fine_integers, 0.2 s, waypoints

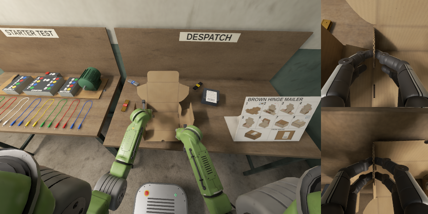R 443 -114 855, 48 1 -88, -3 100 0, 0, tips 18 -7 146, 18 5 146, -18 5 146, -18 -7 146. L 582 125 863, 65 2 -76, 3 -100 0, 0, tips 19 4 145, 18 -7 146, -18 -25 147, -18 24 147. Base. Camera 104 3 1559, 61 3 -79, 5 -100 0
44347,-11360,85452,-439,26425,43,0,1842,-694,14567,1842,488,14598,-1842,501,14593,-1842,-690,14555,58155,12473,86252,-29376,-452,-10860,0,1925,438,14525,1842,-739,14571,-1842,-2484,14726,-1842,2441,14677,0,0,0

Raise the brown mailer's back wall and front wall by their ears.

45243,-11217,85898,-302,27728,92,98,1842,2441,12349,1842,-3707,11101,-1842,-3750,10972,-1842,3486,11180,57091,12590,85130,-30349,-378,-7876,65,1846,-2623,12353,1842,3572,11095,-1842,-2449,14583,-1842,2393,14535,-32,10,2
